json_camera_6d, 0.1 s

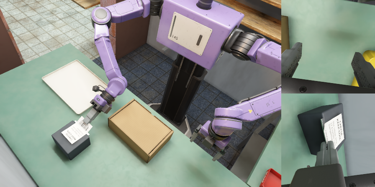R -237 122 895, -64 77 -6, -25 -28 -93, 0. L 246 209 777, -10 63 77, 71 59 -39, 94. Base. Camera 886, 10 -63 -77
{"right": {"position": [-0.237, 0.122, 0.895], "rotation": [0.727, 0.577, -0.371, -0.248, -0.284, -0.926], "gripper": 0.000}, "left": {"position": [0.246, 0.209, 0.777], "rotation": [0.702, -0.504, 0.503, 0.705, 0.592, -0.390], "gripper": 0.094}, "base": [0.000, 0.000, 0.000]}

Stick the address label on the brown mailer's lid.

{"right": {"position": [-0.219, 0.096, 0.891], "rotation": [0.726, 0.579, -0.371, -0.251, -0.280, -0.927], "gripper": 0.001}, "left": {"position": [0.247, 0.208, 0.777], "rotation": [0.702, -0.503, 0.504, 0.705, 0.592, -0.390], "gripper": 0.094}, "base": [0.000, 0.000, 0.000]}
